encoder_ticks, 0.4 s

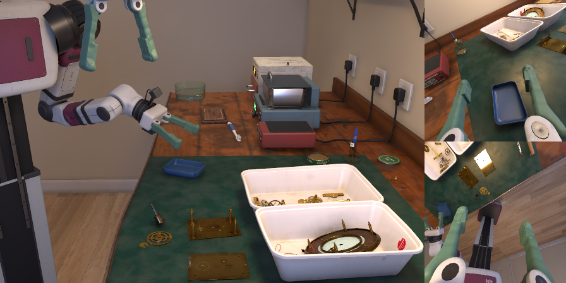R joints 112 4 8 -156 114 -157, 526 27 379, 0 0 -100, 0 -100 0, 100. L joints -38 -3 141 -15 -40 -165, 302 361 105, 84 36 -41, 38 -92 -2, 100. Torso joints 850. Camera 1090 -343 488, -65 67 -36, 72 70 0
3323,2095,2137,270,3341,262,100,1611,2014,3651,1882,1594,175,100,850

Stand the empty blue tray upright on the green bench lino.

3323,2095,2137,270,3341,262,100,1612,2015,3648,1848,1631,198,100,850
